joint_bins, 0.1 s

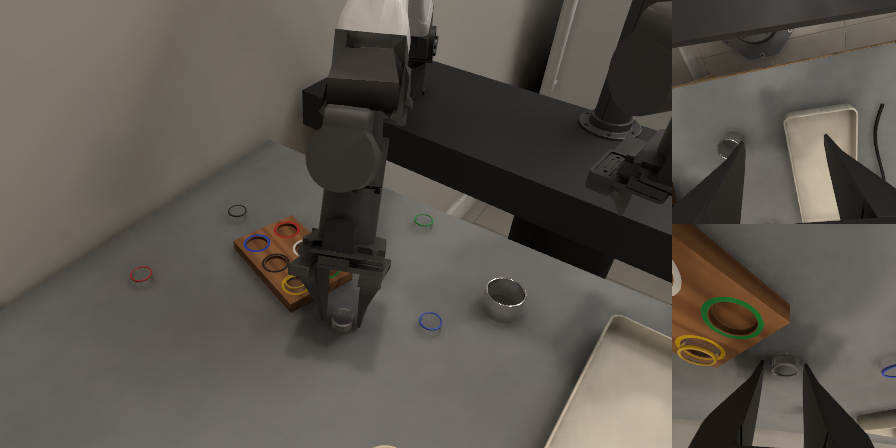R joints 26 30 108 10 90 0, 469 -103 15, 48 23 -85, -44 90 0, 37. L joints 34 6 106 66 91 32, 269 132 141, 4 -1 -100, 5 100 -1, 75. Camera 790 143 480, -60 -48 -64, -63 78 1

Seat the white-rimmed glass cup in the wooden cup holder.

128 128 128 128 128 128 77 128 128 128 128 128 128 255
